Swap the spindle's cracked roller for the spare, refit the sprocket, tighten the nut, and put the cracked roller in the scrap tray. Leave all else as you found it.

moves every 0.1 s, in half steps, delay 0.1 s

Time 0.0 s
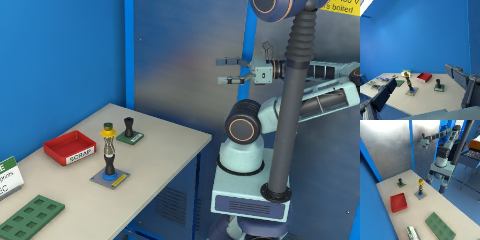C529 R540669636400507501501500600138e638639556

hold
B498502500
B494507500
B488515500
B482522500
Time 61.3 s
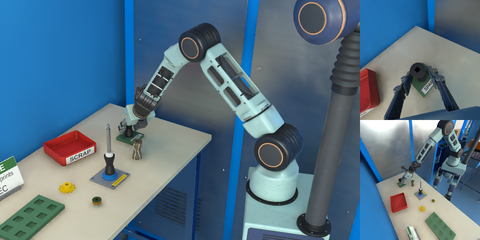C529 R463743661470576558589500546045e522623578

hold
hold
hold
hold
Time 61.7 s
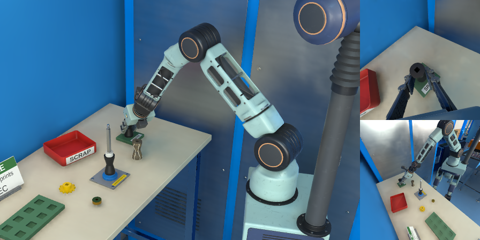C529 R463743661470576558589500546031e522623578

hold
R501476502
R500452500
R497440488e496472448
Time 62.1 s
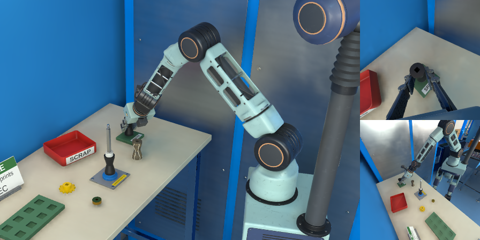C529 R464738661470576558589501546031e520621572

R493444473e531462481
R497448467e549458498
R493436451e556452490
R491424435e563448479
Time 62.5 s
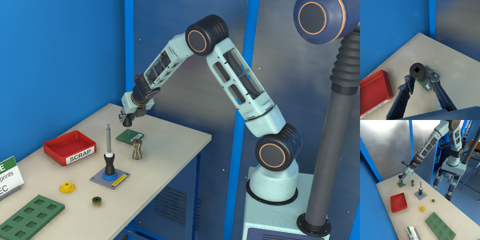C529 R462725653470576558589500546031e529611569

R490416427
R489416425
R488420423
R487422421
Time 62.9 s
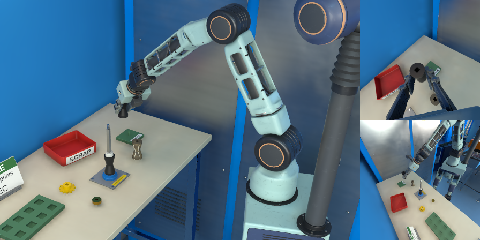C529 R460707637470576558589500546031e542601561

R486424417498502501500
R485426415
R485434411
R484442407
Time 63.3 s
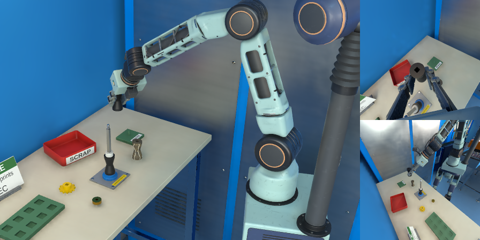C529 R457691618470576558589501545031e551596552

R484456401500500500500
R484478401
R487506421
R492530449
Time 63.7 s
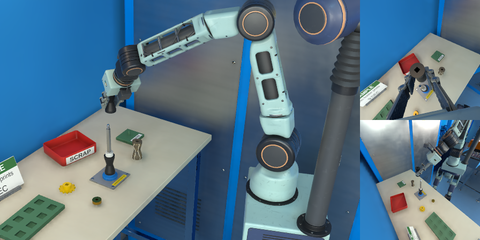C529 R455685598470576558589500545031e554594546

R496536474
R496530491
R499516498
hold
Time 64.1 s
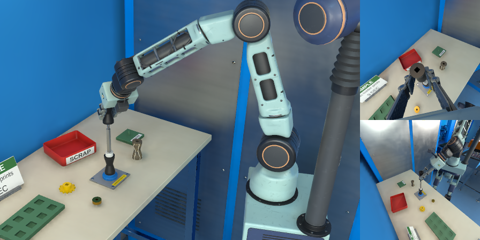C529 R454692594470576558589500545031e551595546

hold
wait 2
R501502502
R499504503500498500500
R499508503
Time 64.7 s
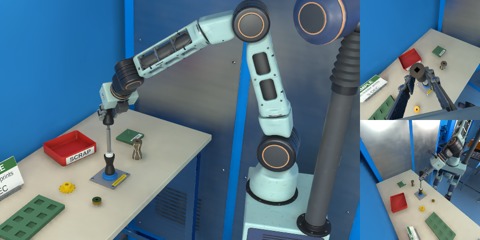C529 R454692595470576558589501545031e551595546

R501510502
R500510500
R500510500
R500510500
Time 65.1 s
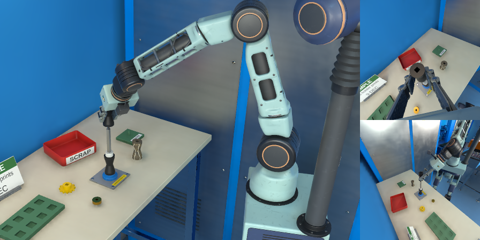C529 R454694595470576558589501546031e550596546

R500510500
R500510500
R500510500
R500510500
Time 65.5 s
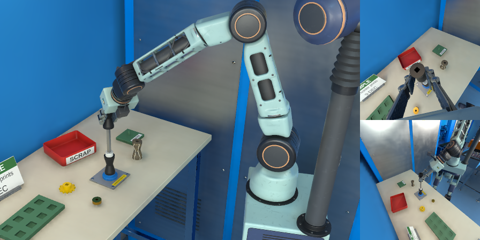C529 R454696595470576558589501546031e549596546

R500510500
R500510500
R500510500
R500508500
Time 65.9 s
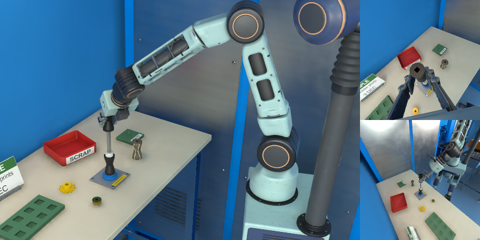C529 R454699595470576558589501546031e548596547

hold
hold
R500522500
R500546500
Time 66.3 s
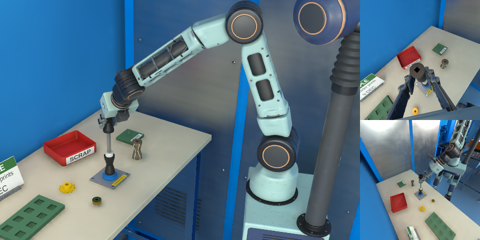C529 R454699595470576558589501546031e547597547

R500558500
R502558499
R502554499
R500548500
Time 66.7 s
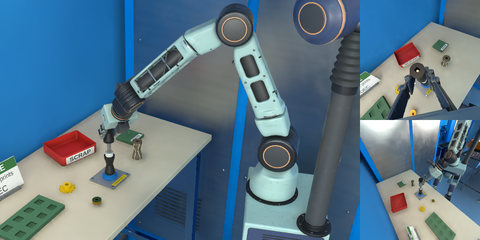C529 R454711595470576558589501546031e541599548

R500534500
R500522500
R500514500
R500512500
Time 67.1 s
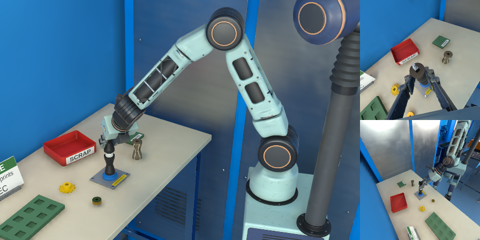C529 R454719595470576558589501546031e535602548

hold
hold
hold
R500500500
hold
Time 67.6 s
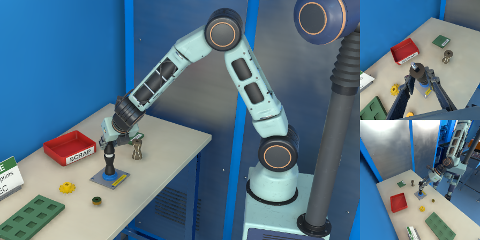C529 R454720595470576558589501546031e535602548

hold
hold
R500500500500500500519
hold
hold
